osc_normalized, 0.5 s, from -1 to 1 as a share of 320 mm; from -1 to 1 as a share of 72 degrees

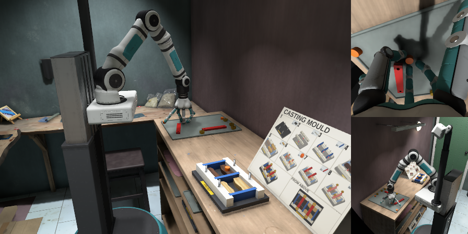R 436 289 27, 0 0 -100, 52 -85 0, 30, tips 0 -23 146, 113 -37 129, 14 18 146, -14 18 147, -113 -37 129. Base. Camera 295 -1234 584, 6 94 -33, 100 -7 -3

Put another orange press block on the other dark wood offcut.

[0.001, 0.000, -0.012, 0.000, 0.000, 0.000, 0.71, 0.000, 0.013, 0.000, 0.000, 0.000, 0.000, -0.009, -0.012, 0.000, 0.013, -0.014, -0.001, 0.000, 0.000, 0.000, 0.000, 0.000, 0.000]
